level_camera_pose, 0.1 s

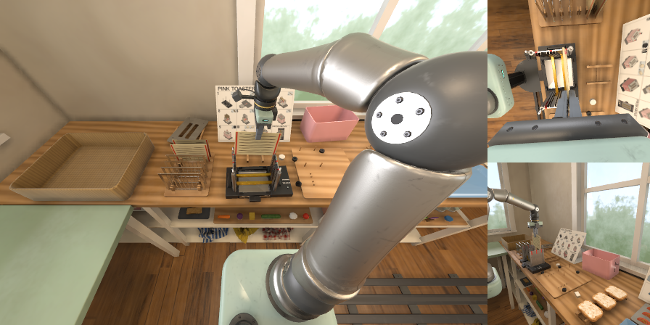R 54 399 463, -8 100 0, -3 0 100, 2. Base. Camera 1481, 0 77 64, 100 0 0
R513600366492600500497500600002 B500500500

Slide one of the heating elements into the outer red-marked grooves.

R512602366496600500497500600000
